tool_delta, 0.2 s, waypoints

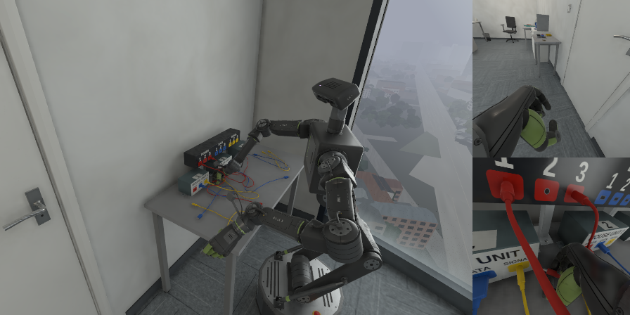R -100 862 1299, -39 91 -12, -32 -1 95, 9, tips 17 30 106, 18 64 108, 7 44 74, -10 40 66, -21 39 59. L -72 697 634, -56 77 31, 48 0 88, 12, tips 17 -28 106, 18 -66 108, 7 -44 74, -10 -41 66, -21 -39 60. Base. Camera 1609, 2 46 89, 100 -5 0

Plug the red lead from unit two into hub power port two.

R498500503500500500501t500499500i500500500m500500500r500500500l500500500 L500500500500500500500t500500500i500500500m500500500r500500500l500500500 B500500500
